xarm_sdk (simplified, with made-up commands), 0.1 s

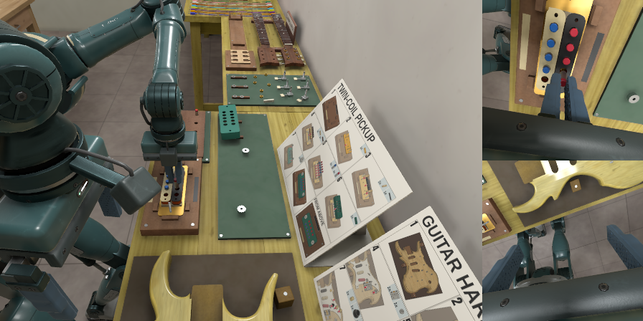R 364 -220 1163, 0 0 -100, 0 -100 0, 110. L 360 108 941, 1 0 -100, 99 13 1, 7. Base. Camera 525 -386 1471, -2 73 -68, 100 7 5
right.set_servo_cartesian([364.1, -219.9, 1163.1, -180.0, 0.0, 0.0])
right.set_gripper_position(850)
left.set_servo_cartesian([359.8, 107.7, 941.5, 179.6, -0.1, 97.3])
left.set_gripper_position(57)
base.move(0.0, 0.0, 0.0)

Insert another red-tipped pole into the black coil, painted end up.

right.set_servo_cartesian([364.4, -219.9, 1163.0, -180.0, 0.0, 0.0])
left.set_servo_cartesian([360.2, 108.6, 939.5, 179.6, -0.1, 97.2])
left.set_gripper_position(2)
base.move(0.0, 0.1, 0.0)
